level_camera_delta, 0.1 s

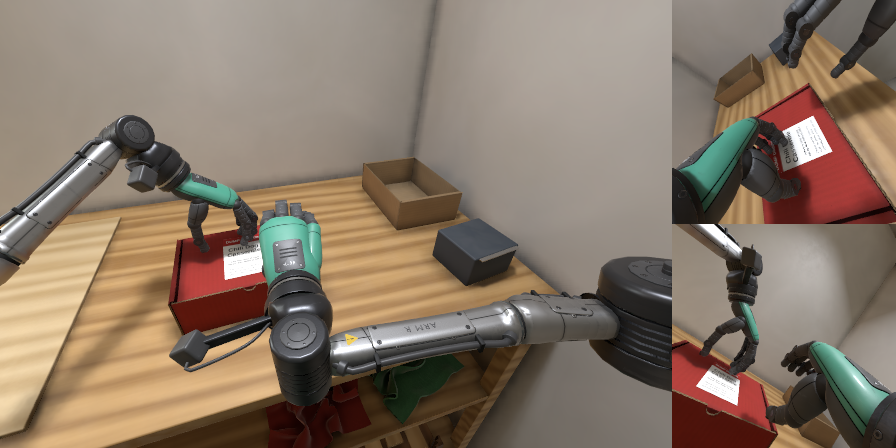R -85 292 358, -14 64 76, -14 -77 62, 63, tips 15 8 125, 21 86 125, 4 86 125, -13 86 122, -27 89 109. L -207 346 438, -4 100 -8, -90 -7 -43, 60, tips 15 -13 125, 21 -81 125, 3 -95 127, -12 -82 122, -27 -83 109. Base. Head -1 27. Camera 1310, 0 57 82, 100 0 0

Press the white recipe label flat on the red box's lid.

R541481518500500500516t500492500i500508500m500508500r500509500l500507498 L504501487500500500494t500500500i500500500m501513498r500500500 B500500500 E500501
